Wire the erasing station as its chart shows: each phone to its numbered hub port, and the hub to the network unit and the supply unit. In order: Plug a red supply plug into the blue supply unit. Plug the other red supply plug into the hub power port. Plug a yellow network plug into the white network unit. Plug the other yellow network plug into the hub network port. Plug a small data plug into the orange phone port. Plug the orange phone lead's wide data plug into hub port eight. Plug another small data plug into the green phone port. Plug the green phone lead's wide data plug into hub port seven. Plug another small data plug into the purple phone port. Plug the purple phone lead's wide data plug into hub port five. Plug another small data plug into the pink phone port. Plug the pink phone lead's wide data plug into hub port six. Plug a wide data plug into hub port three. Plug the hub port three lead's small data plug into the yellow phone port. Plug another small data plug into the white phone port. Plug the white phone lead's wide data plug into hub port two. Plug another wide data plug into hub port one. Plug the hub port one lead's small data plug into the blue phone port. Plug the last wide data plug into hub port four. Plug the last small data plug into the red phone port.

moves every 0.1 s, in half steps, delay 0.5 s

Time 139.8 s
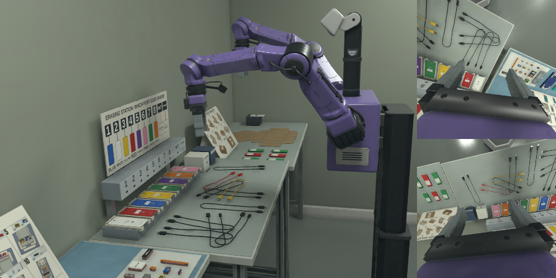C514 R540543737500600500471500404094e618521737 L493579595506600493491494401094e567517568

L561570511510518503500
L550550513508514501500
L533530510506510501500
L518516507
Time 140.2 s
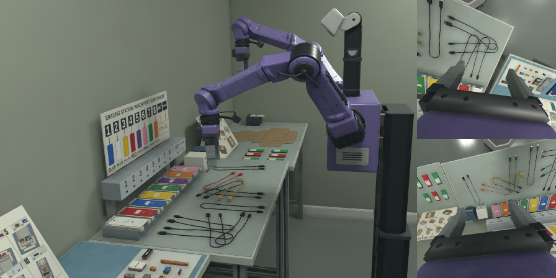C514 R540543737500600500471500404094e618521737 L501600589504600493486493401094e571518556

hold
hold
hold
hold
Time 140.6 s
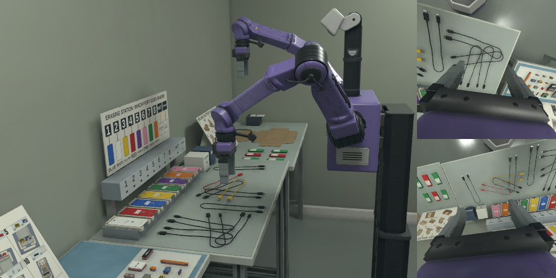C514 R540543737500600500471500404094e618521737 L513616590500600498473499404094e573519549

R500502500500498500500
R498506504503492500500
R496514508508484501500
R492524516516474501500
R489532518521464502500
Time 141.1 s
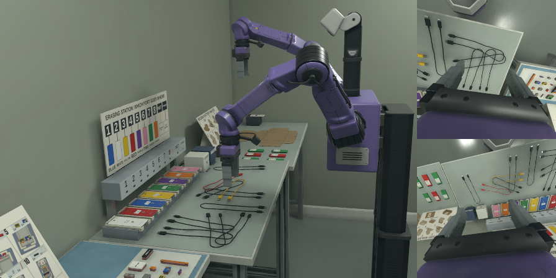C514 R540543737500600500471500404094e618521737 L516618591500600499471500404094e573519548

R484542522526452501500e508502507
R478548524530440500500e510502507
R473556523534428499500e512502509
R467562520539416498500e514506515
R462568513542404499500e516506518
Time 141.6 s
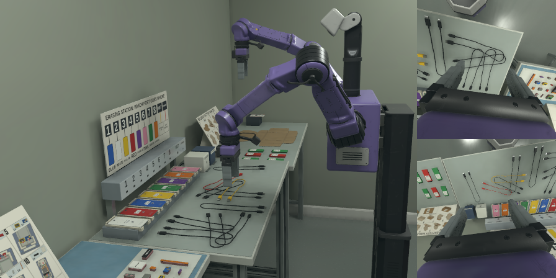C514 R540545738499600503478503403094e618521737 L516618591500600499471500404094e573519548

R458574501543392497500e519508518
R455580484544382495500e520508520
R455586464545372493500e520510520
R457590440546364495500e521510522
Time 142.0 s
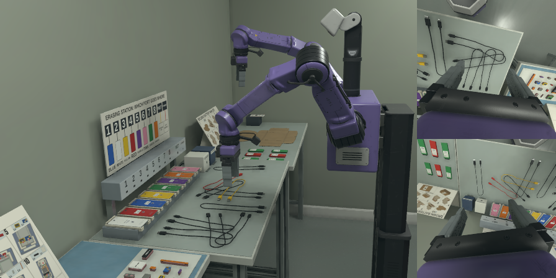C514 R536553742496598519509519402094e619522739 L516618591500600499471500404094e573519548

R456586423549358498500e523510520
R451568419555358503500e522510519
R437536433566362515500e519506516
R419496449581366527500e517502510
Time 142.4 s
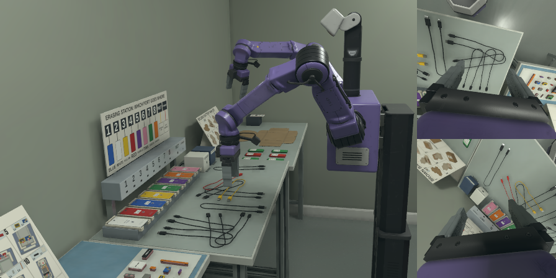C514 R530565743481591536561540431094e622523741 L516618591500600499471500404094e573520548

R409464459595368536500e514498505
R413446455605370539500e513496500
R433448441613370537500e512494499
R459462426618370533500e512494496
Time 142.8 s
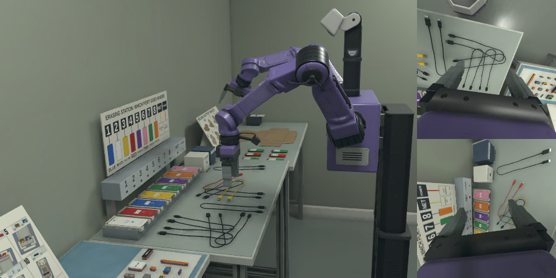C514 R522579733454582535588547506094e625524744 L516618591500600500471500404094e573520548

R489490416621370527500e510494497
R518522414623372520500e510494497
R545554423622374513500
R571584441619376505500
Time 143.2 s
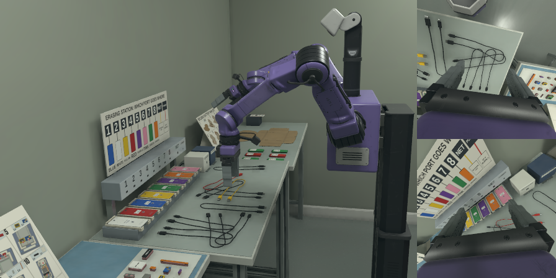C514 R508576725420556521545534583094e627524745 L516618591500600499471500404094e573519548

R592606466613378497500
R609618495608382491500e509494496
R620622522604388484500e509494496
R626620550596394478500e508494494
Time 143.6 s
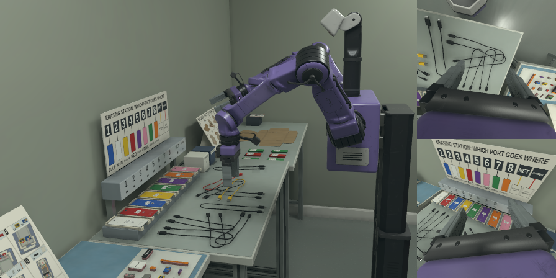C514 R503572714408538491482479596094e628523744 L516618591500600499471500404094e573519548

R626610573588402474500e507492492
R622596591580410470500e504492492
R613578600573420467500e504492492
R606560603566430468500e504492492
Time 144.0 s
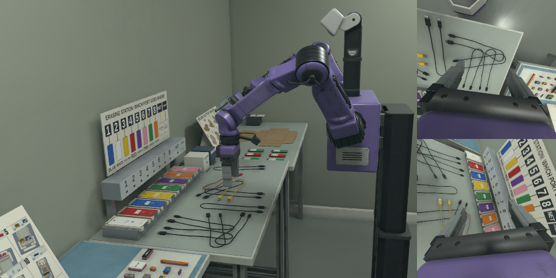C514 R517588704429557459432429520094e630522744 L516618591500600499471500404094e573519548

R593544600557438469500e502494493
R580530592548448471500e502494493
R564520582538458474500e499496496
R548512567530468477500e498496494
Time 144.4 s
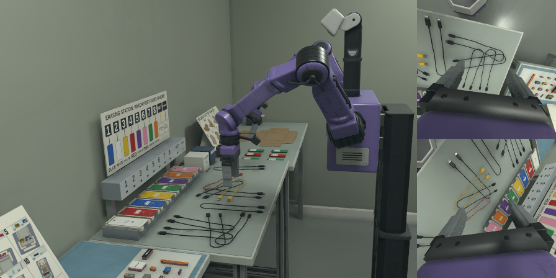C514 R537607713462585464435447445094e632521743 L516618591500600500471500404094e573520548

R533506550522478483500e496496495
R519502531514488489500
R509500516
hold
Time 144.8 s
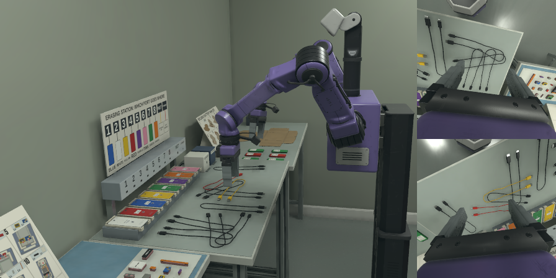C514 R554616729488598485457481412094e633520743 L516618591500600500471500404094e573519548

hold
hold
B500500503
B500500514
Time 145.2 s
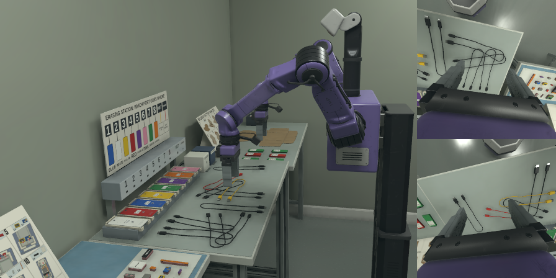C514 R561618738499600499470498405094e633520742 L516618591500600499471500404094e573519548

B500500531
R498498497 L500500497 B500500545
R496498495501498502500 L501500494 B500500546
B500500533
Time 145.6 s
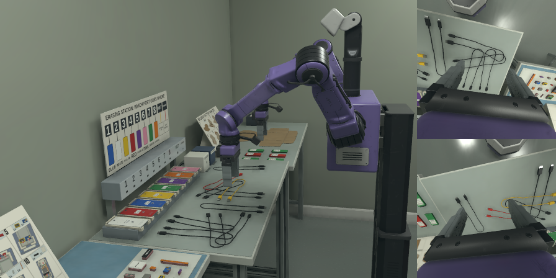C514 R561618739500600500471500404094e633520742 L516618591500600499471500404094e573519548

B502500514
R504500505500500500500 L500498507 B512500502
L499498508500500500500 B527500498
R495504506 B543500499
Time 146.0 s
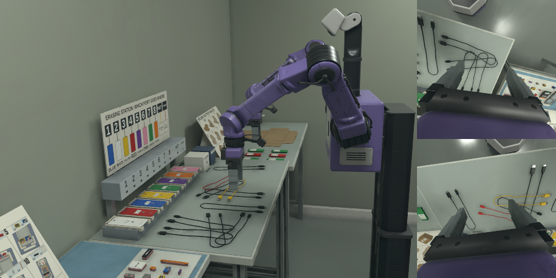C514 R551618731500600500479500402094e625520741 L520618579500600499480499402094e580519543

B552500500
B554500500
B548500500
B536500500
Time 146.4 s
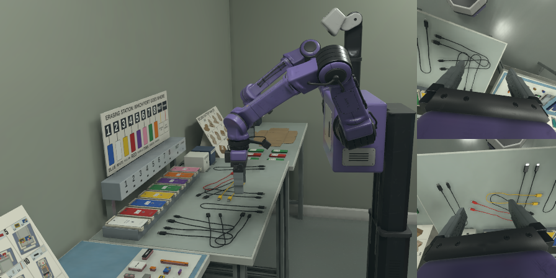C514 R546617727499600500484500401094e617519740 L521617574500600500484500401094e584519540

B520500500
B506500507
B499500520
L506498495 B499500532
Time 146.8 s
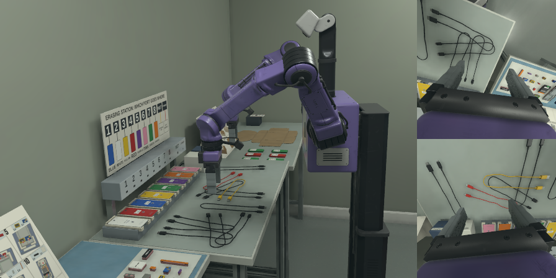C514 R523618731501600500484500401094e598519743 L498618578501600500484500401094e565520543

R498500494 B500500531
R493502498 B500500517
L495502504
R502500506
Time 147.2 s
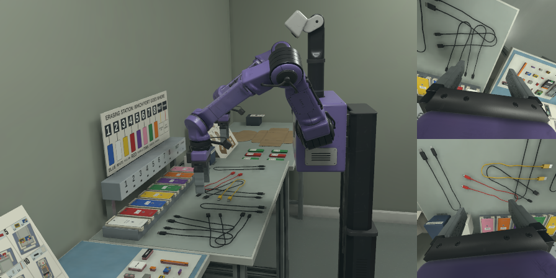C514 R516618731500600500485500401094e587519744 L492618578500600500485500401094e555520544

hold
hold
hold
hold
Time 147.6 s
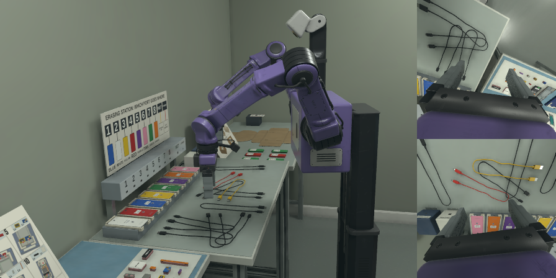C514 R509618723500600501492501400094e579519742 L497618569500600500492500400094e563520540

hold
hold
hold
hold
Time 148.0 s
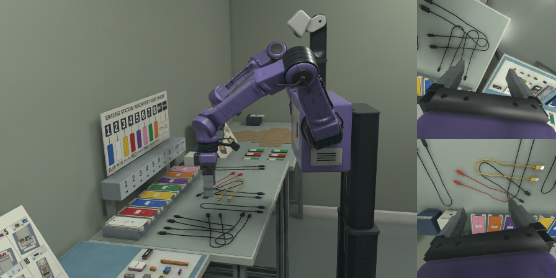C514 R510618724500600500492500400094e580519742 L497617570500600500491500400094e562519540

hold
hold
R503508508500516500460 L500498497502518506490
R508516517500534500460 L503496498501536512500
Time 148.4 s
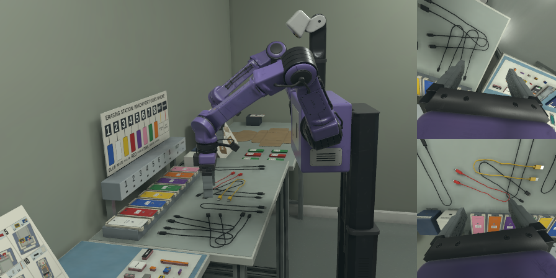C514 R510618724500600500492500400094e580519742 L497618570500600500491500400094e562519540

R513522523500546500460 L503494498503548518500
R513522523500550500479 L505496496505552516500
R513522523500550500500 L505496496508552517500e534558419
R511524524500552500500 L505496496509554516500e531622376
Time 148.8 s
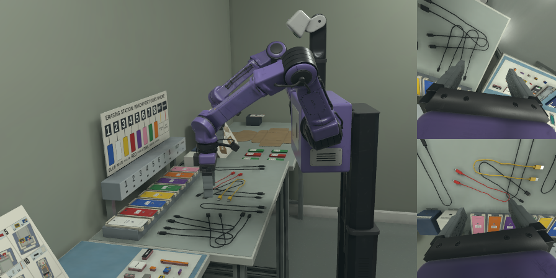C514 R510618724500600500492500400094e580519742 L497618570500600500491500400094e562519540

R511526524500554500500e494494489 L504496499509556516500e531674359
R511526524500556500500e493496488 L502494496510556517500e528694378
R513530528501562502500e489496486 L504494495512560519500e529694413
R515534534501570502500 L506492498517572520500e528692441
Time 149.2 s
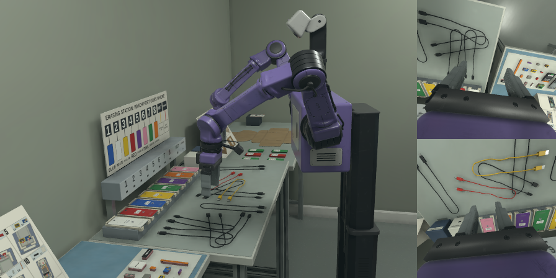C514 R512621728500600500467500406040e579518740 L497617569492600503466500406084e567522535

R520540540500580500500 L510492500522582519500
R521542542500586500500 L513492500525588516500
R520542543500588500500 L516490498528590514500e521572492
R520542543500588500500 L519490498530590510500e508524497
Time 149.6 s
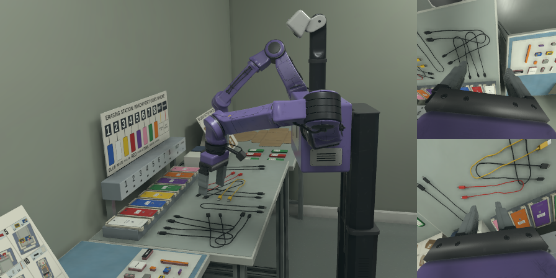C514 R514625732500600500440500420040e578517738 L498616569485598513437501422084e572545514

R520542543500590500500 L522490499531590504500
R521544544500590500500 L522488499533590500500
R520542543503590500500 L525484493529580498500e475458504
R518542544503588500500 L528480484522558499500
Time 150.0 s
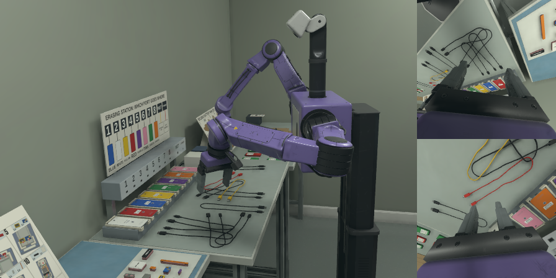C514 R517632738500600500411500455040e575516734 L500614569485594532409500458084e577574506

R519546541500586500500 L529480478513534500500
R519550538500580500500
R516556531500566500500
R510556520501542502500e466532515
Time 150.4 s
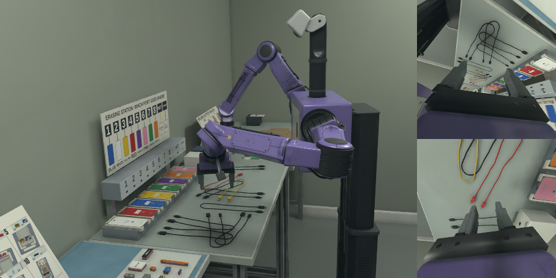C514 R520639745500600499400500505040e570517732 L503613568505586551400501509084e577575506

R503546510e475528517
R500528503e487516512
R500512500500500500500e495508506
R502502499
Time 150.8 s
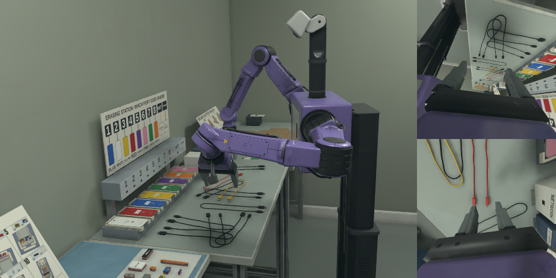C514 R522646751500600499412500547040e564521731 L507610566516582555404499529084e577574506

hold
hold
R500500500
hold
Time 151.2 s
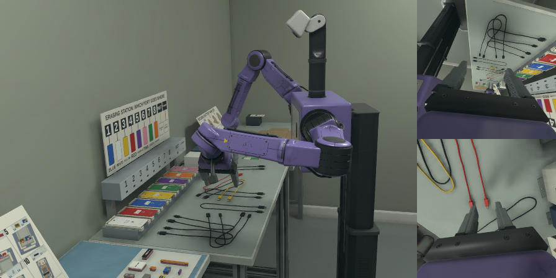C514 R524654754500600500422500563040e559525733 L507610566516582555404500529084e577574506

R500508500500500500487
R502526499
R502544499
R500558500500502500500
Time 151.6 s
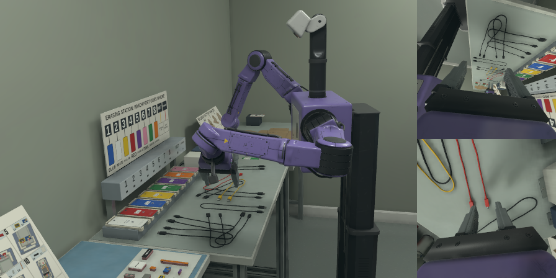C514 R524654753500600500422500562040e559526733 L507610565516582555404500529084e577574506

R498556501
R500544500
R500528500
R502518499
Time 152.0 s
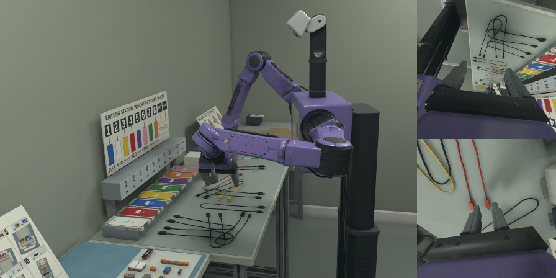C514 R524656753500600500422500562027e558527733 L507610565516582555404500529084e577574506

R502512499
R500508500
hold
hold
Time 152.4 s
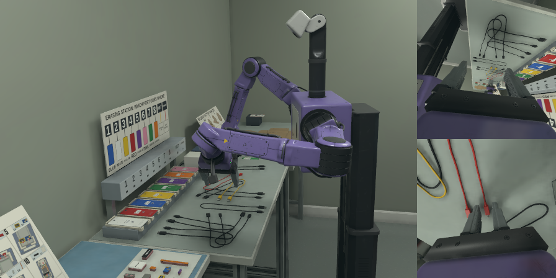C514 R524664753500600500422501563027e553533736 L507610566516582555404500529084e577574506

R500500500500500500473
hold
hold
hold
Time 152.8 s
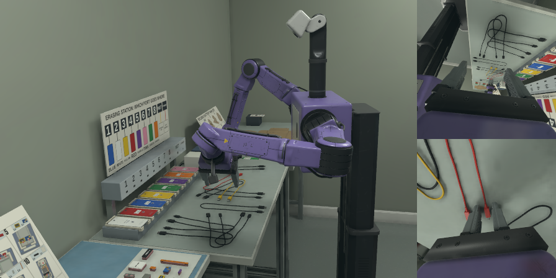C514 R524667753500600500422500563027e552535736 L507610565516582555404500529084e577574506

hold
hold
Re504500505
Re512500516
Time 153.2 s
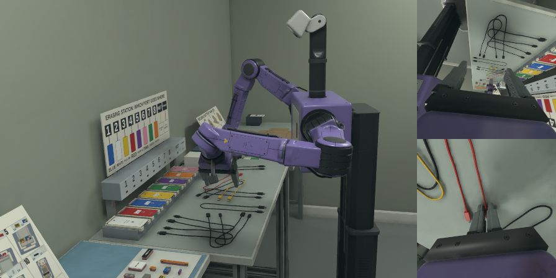C514 R524667753500600500422500563010e552535736 L507610566516582555404500529084e577574506

Re521502527
Re525502533
Re529504538
Re530506540
R500492500e533502533
R503478500e532490519
R505458496502498499500e534472505
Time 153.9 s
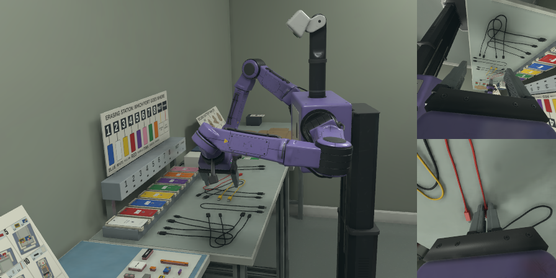C514 R524667753500600500422500563010e554535738 L507610565516582555404500529084e577574506

R507436492502496499500
R501414482505486496500 L502500499
R489394466511468494500
R476378448516450491500e536424435
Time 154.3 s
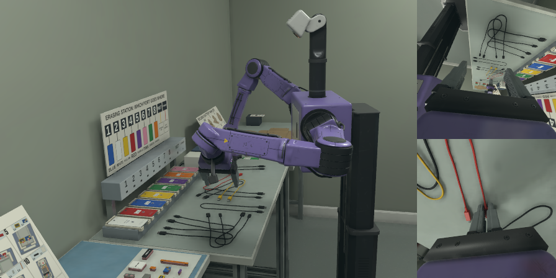C514 R524667753500600500422500563010e558536745 L507610566516582555404500529084e577574506

R466368435520438490500e538428428
R461364429520432490500
R460364427523430490500
R458364429522430493500e549450438
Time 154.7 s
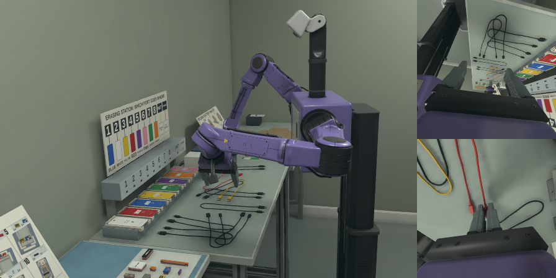C514 R524658752500600501421500561010e565530744 L507610566516582555404500529084e577574506

R458362429525428496500e554458449
R459368433523430497500e559470478
R465382441520438500500e553502543
R471396452518446501500e540530590
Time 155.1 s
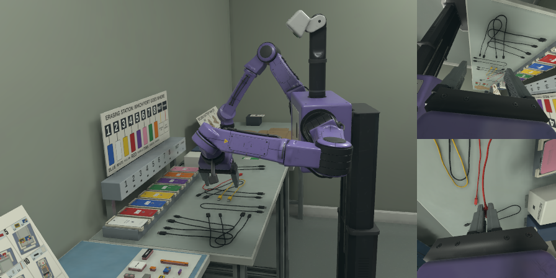C514 R520637743503599511406499534010e571517733 L507610565516582555404500529084e577574506

R471400459516448505500e530546605
R466386458519440508500e521548594
R463368451520432510500e512550582
R461352442522426513500e501554574
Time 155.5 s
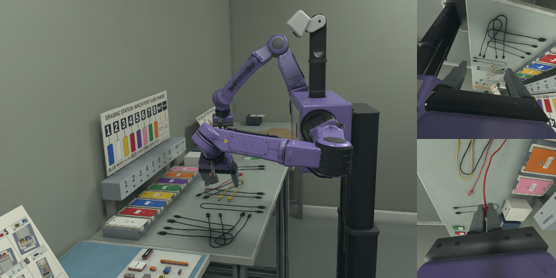C514 R513615731498597525400499494010e580510724 L507610565516582555404500529084e577574506

R469352449521426514500e495560569
R487364477518434514500e504568572
R510384510512446513500e517574575
R530406543508462511500e528582577
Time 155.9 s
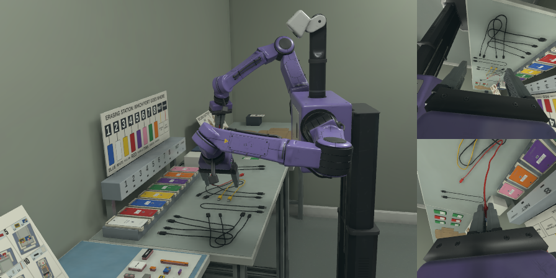C514 R508597723487594532407500463010e586515738 L507610566516582555404500529084e577574506

R543424560506472508500e532588571
R551434567505476506500e533590563
R553438567505478504500e530586553
R553438567505480504500e525580543
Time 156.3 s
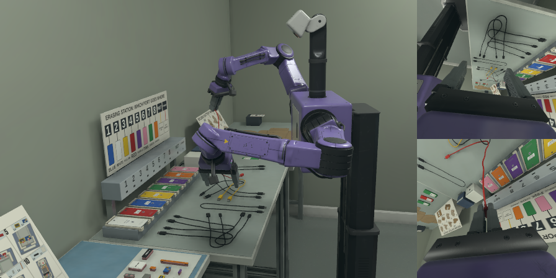C514 R503574715466588534430500429010e587524750 L507610565516582555404500529084e577574506

R555440569505480504500e524574535
R553440570504480505500e521566527
R553436570504480505500e520554520
R548428564504482505500e511534512
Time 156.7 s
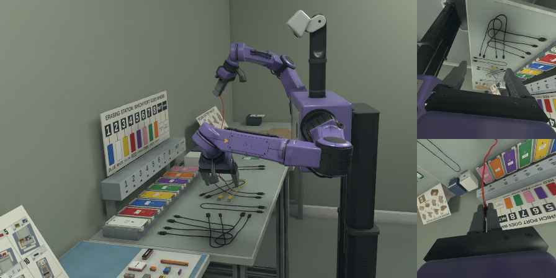C514 R509559723454584529446499416010e592538762 L508610566516582555404500529084e577574506

R541414551504482505500e504506502
R526398531502486503500e493470490
R511384514501488502500
R502378503501492502500
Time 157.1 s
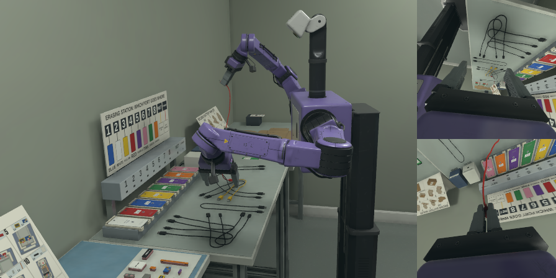C514 R518549734448582525456500410010e596551769 L507610565516582555404500529084e577574506

R499384498501494502500
R500400497502494503500
R502424499
R500454500
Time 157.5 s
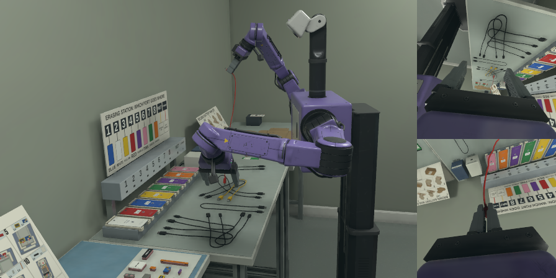C514 R525536743443580521465500406010e598554770 L507610566516582555404500529084e577574506

hold
R498494501
hold
hold
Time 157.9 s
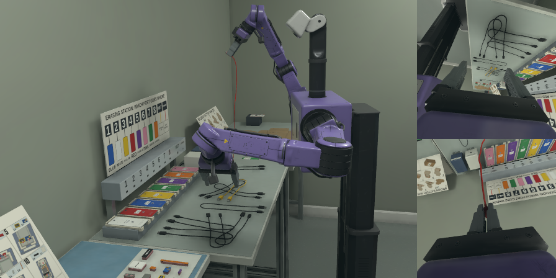C514 R525517743442579519469500405010e595541764 L507610565516582555404500529084e577574506

hold
hold
hold
hold
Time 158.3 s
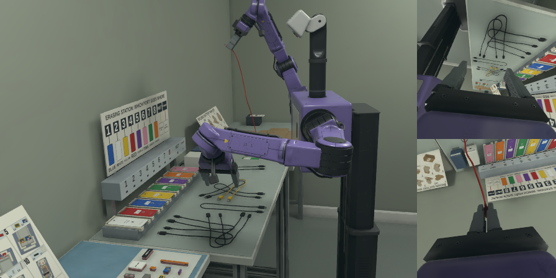C514 R525511744441579519470500404010e595537762 L507610566516582555404500529084e577574506

hold
hold
hold
hold
